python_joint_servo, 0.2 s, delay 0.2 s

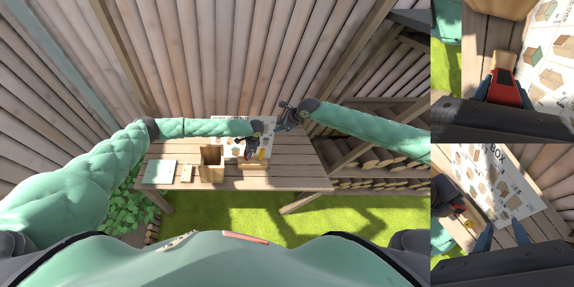R joints 53 70 -68 119 66 -59 -15, 702 -350 1064, 36 25 -90, 86 -46 22, 40. L joints 63 10 -92 94 63 -85 -5, 625 -200 923, -1 0 -100, 100 -3 -1, 45. Torso joints 891. Base. Head 0 52. Camera 140 -7 1642, 61 0 -79, 0 -100 0
right.servo_j([0.928, 1.213, -1.193, 2.071, 1.145, -1.033, -0.258])
right.gripper.move(0.040)
left.servo_j([1.100, 0.171, -1.611, 1.648, 1.094, -1.487, -0.094])
left.gripper.move(0.045)
torso.move(0.891)
base.move(0.000, 0.000, 0.000)
head.move(0.000, 0.905)

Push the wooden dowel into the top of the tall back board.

left.servo_j([1.100, 0.170, -1.611, 1.648, 1.094, -1.489, -0.092])
left.gripper.move(0.075)
